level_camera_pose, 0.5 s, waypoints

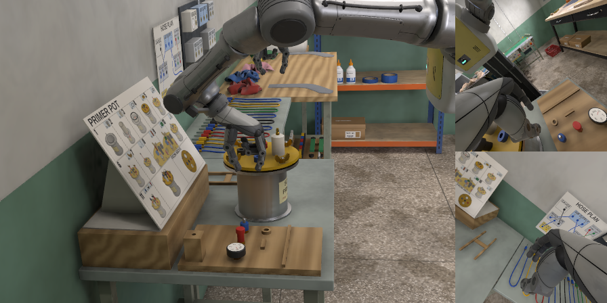R 122 384 1841, -1 100 0, -99 -1 16, 44, tips 14 20 134, 26 81 135, 7 81 136, -11 44 71. L 18 495 1283, 4 100 -1, -99 4 16, 18, tips 15 -27 134, 16 -75 136, 7 -47 80, -11 -43 72. Base. Camera 687, -2 34 94, 100 6 0
R530596710499600500401499516044t500500500i500500500m500500500r500500500 L504624571504600499401504516018t500500500i500500500m500500500r500500500 B500500500

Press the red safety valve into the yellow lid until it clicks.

R530596710500600500401500516045 L497646558505600503410505457018r500499500
